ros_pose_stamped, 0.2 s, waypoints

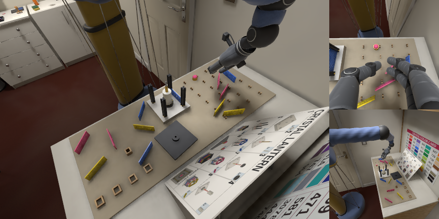R 773 -100 1015, -47 28 -84, 44 90 5, 13, tips 0 -19 176, 15 17 178, -15 17 178. Base. Camera 952 -675 1472, -41 45 -79, 80 60 -7
pose: {position: {x: 0.7728, y: -0.1000, z: 1.0148}, orientation: {x: -0.209, y: -0.936, z: -0.088, w: 0.268}}
gripper: {position: 0.0131}
thumb: {thumb_x: 0.0000, thumb_y: -0.0186, thumb_z: 0.1761}
index: {index_x: 0.0152, index_y: 0.0168, index_z: 0.1778}
middle: {middle_x: -0.0152, middle_y: 0.0172, middle_z: 0.1777}
base: {forward: 0.0000, left: 0.0000, turn_left: 0.000}

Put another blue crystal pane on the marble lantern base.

pose: {position: {x: 0.7975, y: -0.0489, z: 0.9973}, orientation: {x: -0.224, y: -0.934, z: -0.096, w: 0.262}}
gripper: {position: 0.0128}
thumb: {thumb_x: 0.0000, thumb_y: -0.0187, thumb_z: 0.1761}
index: {index_x: 0.0152, index_y: 0.0169, index_z: 0.1778}
middle: {middle_x: -0.0152, middle_y: 0.0165, middle_z: 0.1777}
